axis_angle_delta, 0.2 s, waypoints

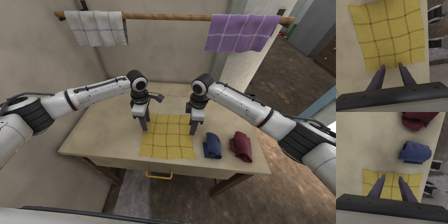R 510 -75 837, -1 0 -100, -100 0 1, 48. L 512 154 836, 0 0 -100, -100 1 0, 48. Base. Head 6 49. Camera 148 8 1358, 66 7 -75, 10 -100 0

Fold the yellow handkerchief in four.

right position: 0.0 -0.1 -0.1; rotation: -0.26 -0.95 -0.17 0.3
left position: 0.0 0.1 0.0; rotation: 0.31 -0.95 -0.01 0.2
base: 0.0 0.0 0.0
